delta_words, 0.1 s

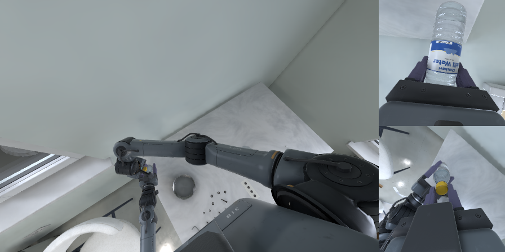R -254 771 45, 0 100 0, 25 0 97, 30. L -260 887 60, -23 47 85, -97 0 -26, 64. Base. Head -33 69. Camera 993, 0 93 36, 100 0 0

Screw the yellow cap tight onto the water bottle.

R left 1 down 2 near 1 cw 1 open 34 L left 1 away 2 ccw 1 open 30
